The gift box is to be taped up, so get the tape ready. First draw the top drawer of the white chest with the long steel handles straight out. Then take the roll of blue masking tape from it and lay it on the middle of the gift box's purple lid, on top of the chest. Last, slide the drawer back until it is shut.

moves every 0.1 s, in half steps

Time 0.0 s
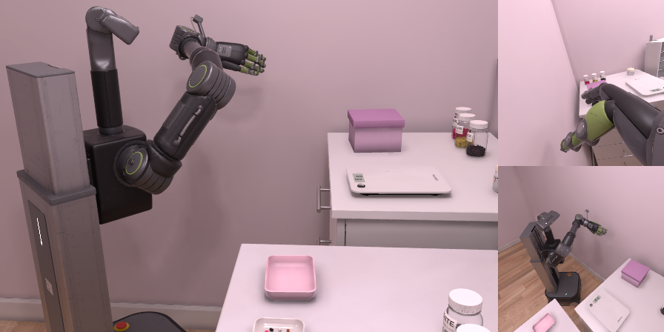C519 R493561652542554573588495453084t516498613i525600610m507602614r489602610l471598591e472561560

R498500500
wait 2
Re502494500
hold
Re504488499
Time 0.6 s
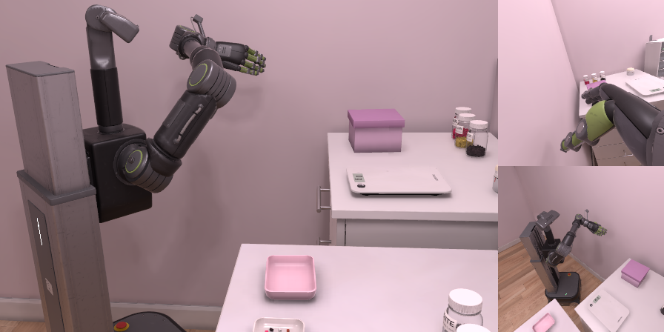C519 R493561652542554573588495453084t516498613i525600610m507602614r489602610l471598591e472560560

Re506484499
Re507480497
R498502502e507480497
Re508478499
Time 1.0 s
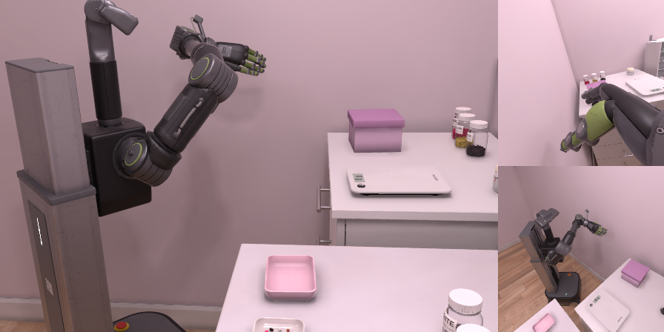C519 R493561652542554573588495453084t516498613i525600610m507602614r489602610l471598591e474557559

Re508476499
Re508474497
Re508472497
Re510470499
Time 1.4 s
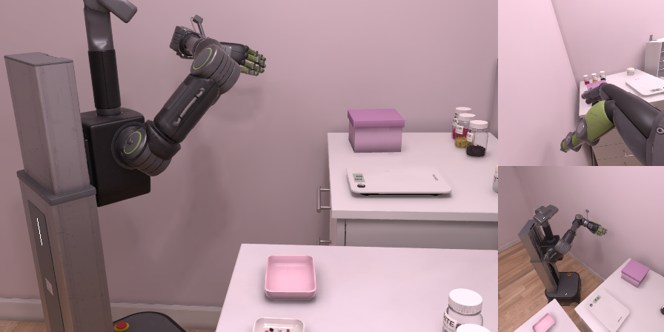C519 R493561652542554573588495453084t516498613i525600610m507602614r489602610l471598591e475552559

Re510468499
Re510466499
Re510466501
Re510466501
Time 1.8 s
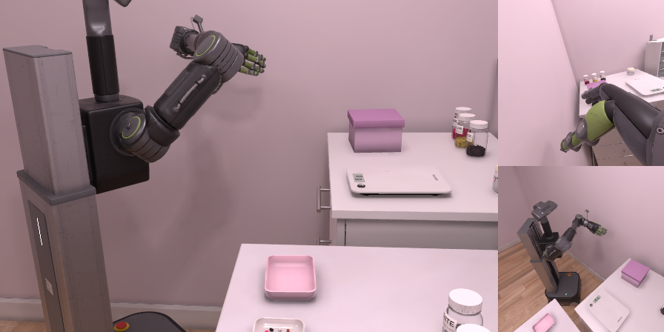C519 R493561652542554573588495453084t516498613i525600610m507602614r489602610l471598591e477545559

Re510466503
Re510464503
Re510464503
Re507464505
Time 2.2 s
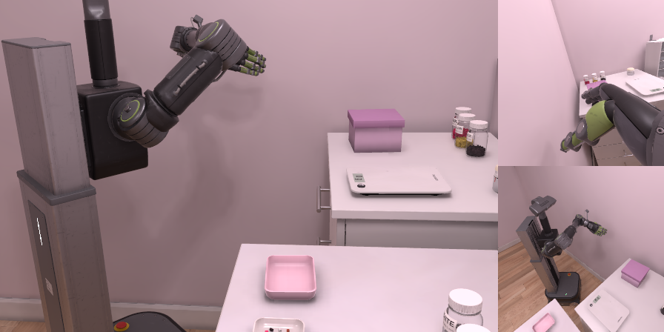C519 R493561652542554573588495453084t516498613i525600610m507602614r489602610l471598591e479538559

Re507466505
Re507466507
Re507466507
Re507466507
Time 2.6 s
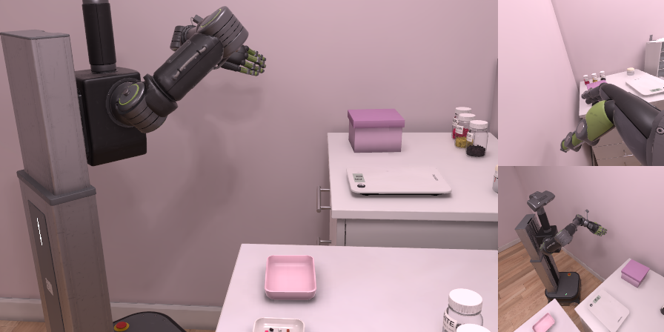C519 R493561652542554573588495453084t516498613i525600610m507602614r489602610l471598591e481531561

Re507468509
Re507468509
Re507468509
Re506468511
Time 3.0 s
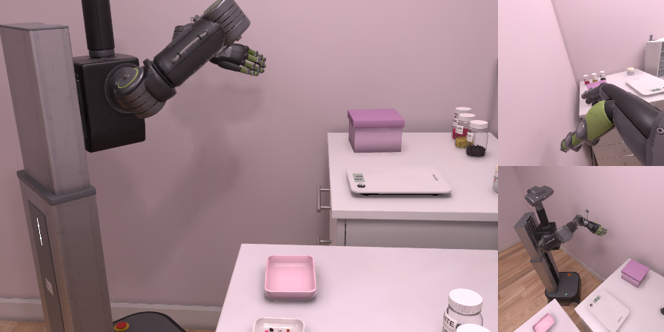C519 R493561652542554573588495453084t516498613i525600610m507602614r489602610l471598591e482525563

Re506468511
Re506468513
Re506468513
Re504468513
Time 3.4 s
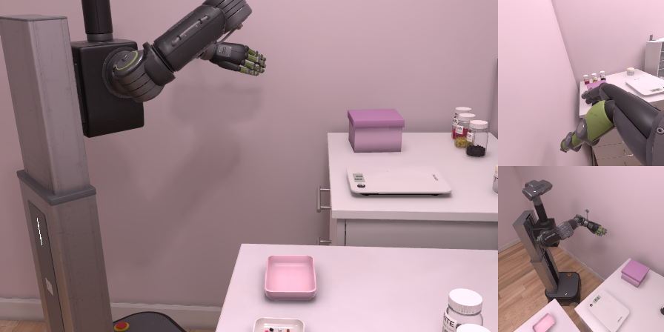C519 R493561652542554573588495453084t516498613i525600610m507602614r489602610l471598591e483518565

R498498500e504472513
Re504476511
Re502480510
Re501484508
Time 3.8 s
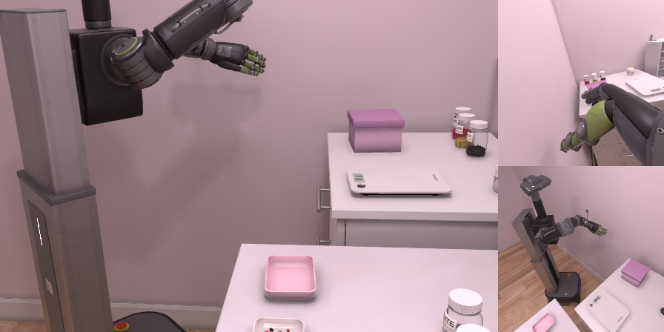C519 R493561652542554573588495453084t516498613i525600610m507602614r489602610l471598591e484513568

Re501486506
Re501488506
hold
Re501492504
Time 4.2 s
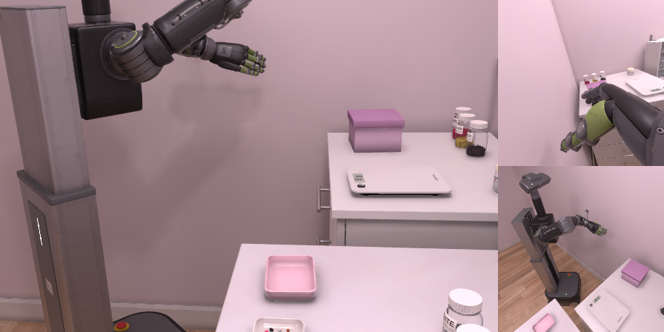C519 R493561652542554573588495453084t516498613i525600610m507602614r489602610l471598591e484511569

hold
hold
hold
hold
R506512487492498501500t500502500i500499500m500498500r500499501l500499501
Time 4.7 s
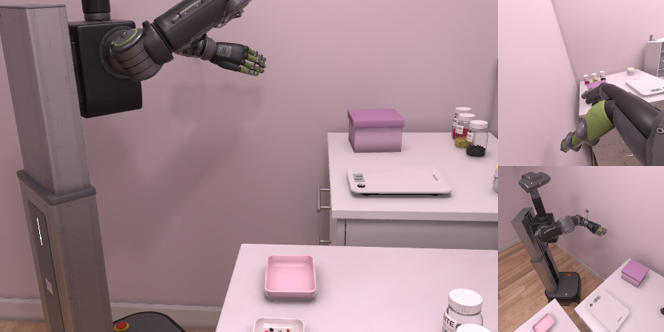C519 R493561652542554573588495453084t516498613i525600610m507602614r489602610l471598591e484510569

R517530470484496500500t500507500i500494502m500493500r500493501l501495503
R529552452476494500500t500512500i500490503m500488500r500488501l501492504
R535564442469492502500t500511500m500488500r500490500l501492504
R538572435465492501500t500511500i500491502m500489500r500492499l500492503
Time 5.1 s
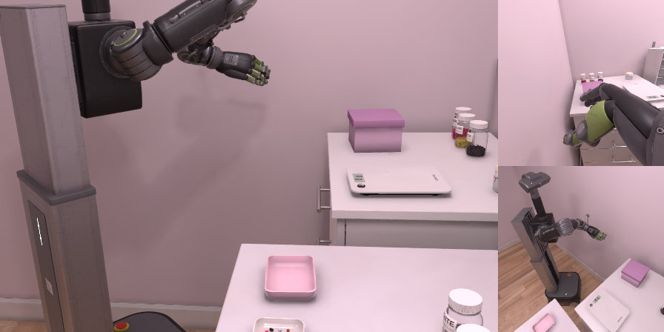C519 R499570644539565566590488458067t516508614i525592612m506591614r489589612l472590595e487511563

R538576433464494501500t500503500i500496501m500495500r500499499l500496501
R538576433464494499500t500503500i500495501m500497500r500497500l500497501
R538578433464494499500t500499500i500499500m500499500r500498500l500501500
R538576433466496497500t500507500i500496501m500497500l500499501
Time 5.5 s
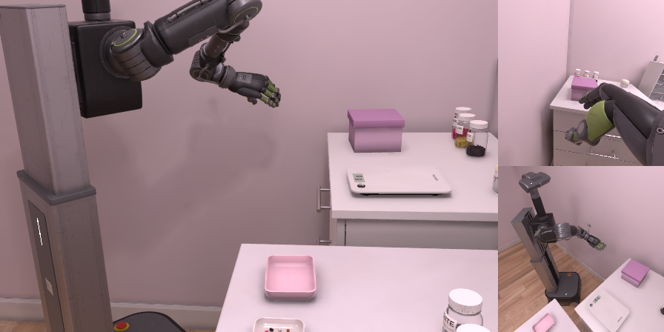C519 R507586630537579550592478467056t516513614i525586613m506585614r489586611l472586596e489514557

R538578433466496497500t500501500i500499500m500499500l500502499
R538578433466498497500t500505500i500497501m500498500l500499500
R538578433466498495500t500499500i500501500m500501500
R538578433467498493500e511530506
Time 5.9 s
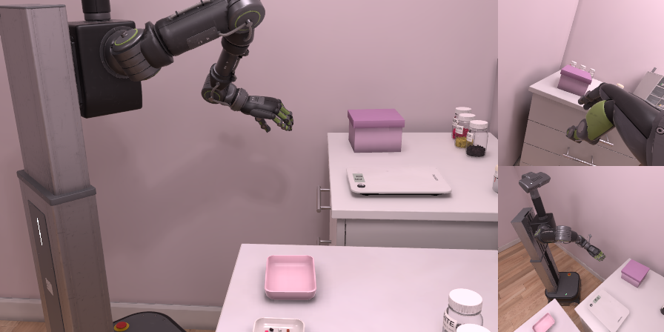C519 R515603616538587531592469475051t516517614i525583614m506584614r489585611l472583597e491517556

R538578433467500493500t500499500
R538578435467500493500
R538578435467500493500
R535574438469502491500
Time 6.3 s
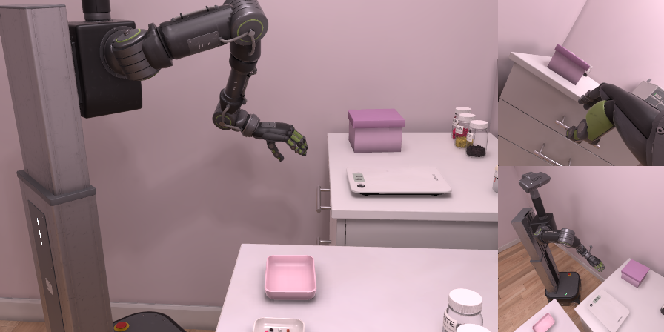C519 R523619602542590511590460484053t516516614i525584613m506585614r489585611l472583597e493525559

R531568442473504492500
R523552455479502493500
R517534470485502494500
R506516485
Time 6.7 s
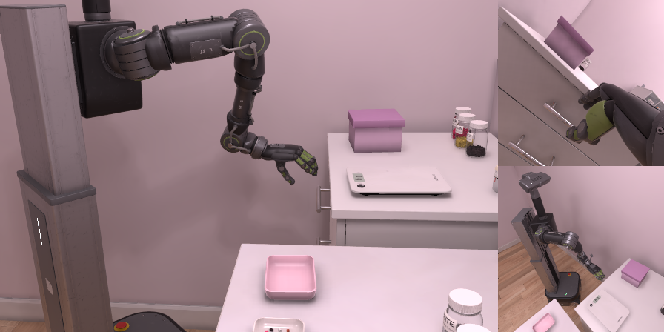C519 R529631592546588496588453489053t516516614i525584613m506585614r489585611l472583597e494533564

hold
R498498500
hold
hold
R498498502498500500500
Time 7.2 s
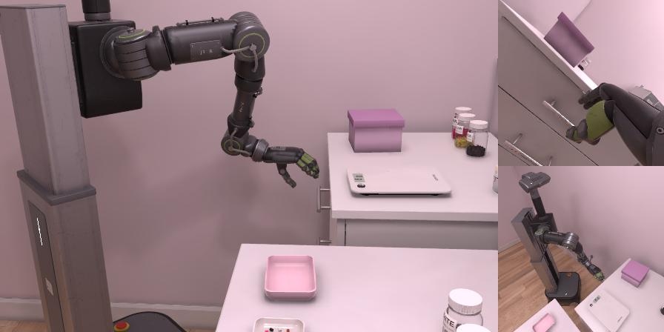C519 R529631591547588495588453489053t516516614i525584613m506585614r489585611l472583597e494534564

R500500502t500503500i500497500m500497500r500498500l500496501
R508506499t500509500i500492501m500492500r500492500l500491502
R521516497500502502500t500512500i500489501m500488500r500489500l500488502
R529524496t500512500m500488500r500489500l500488501
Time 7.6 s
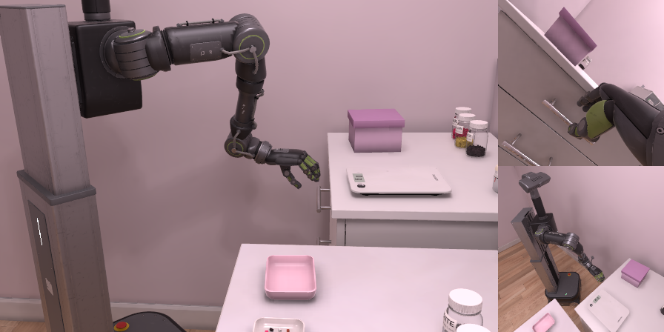C519 R532634590546588494588453489035t516524614i525576614m506576615r489577611l472572599e494535564

R533528497t500511500i500490500m500488500r500488500l500490500
R529534496t500512500i500489499m500488500r500487500l500496500
R523540497t500505498i500496499m500498499r500493500l500499500
R512542498t502518493i499490498m500495498r500495500l500499500
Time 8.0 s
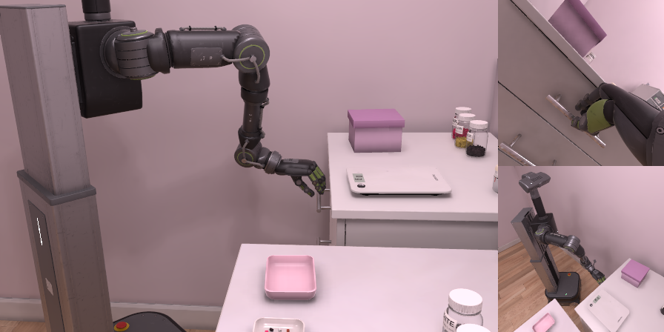C519 R538641590546589494588454489013t516536613i525564613m506565614r489564612l472566599e494541565

R506538501t500503500i500498500m500497500
R500528500t501505499i500497500m500498500l500498500
R500524500t501500500i500499500r500496500l500496500
Rm500500499r500498499
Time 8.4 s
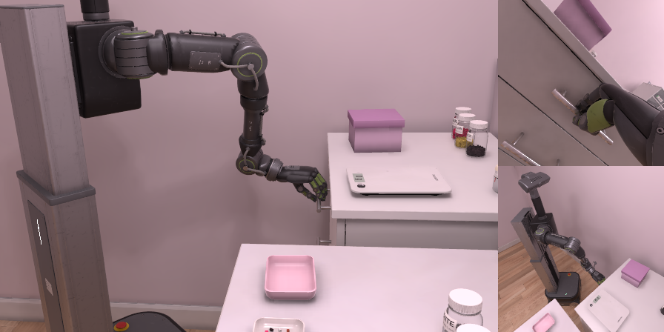C519 R539646590547588494587453489008t517540612i525565613m507565614r489565613l472563599e493546567

R498514500t500503499i499495499m500498499r500495499
Rt500504499i499493499l501500500
Rt500505499m500498500r500497499l501499500
Rt500506498i500493499r500496499
Rt500507497i500493498l500499500
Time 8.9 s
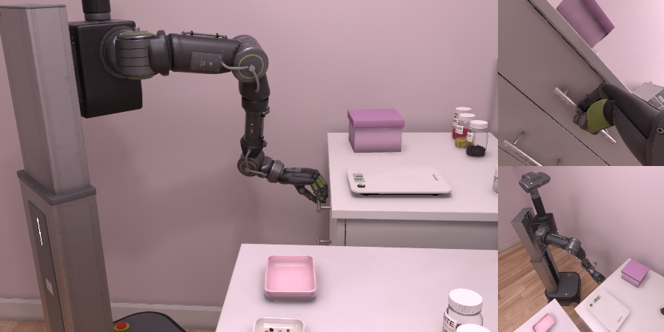C519 R540647590547588494588453489005t517542611i525563613m506563614r489563612l472562599e493547567

R492502501500500500500t501508497i499491498m500497499
Rt501510496i499491498
Rt501511495i499491497r500496499l500499500
R486502502t502512495i499490497
R475502502t502513494m500497499l500498500
